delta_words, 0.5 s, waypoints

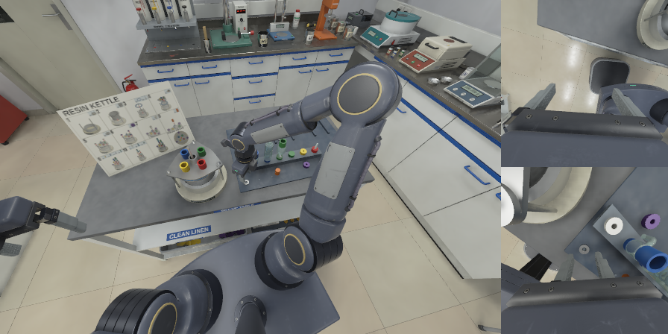R -20 589 370, 0 100 0, 49 0 87, 40. L -427 372 79, 0 100 0, 93 0 37, 110. Base. Head -22 55. Camera 659, 0 82 57, 100 0 0

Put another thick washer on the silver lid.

R right 2 down 49 near 1 tipaway 0 L right 0 B500500500
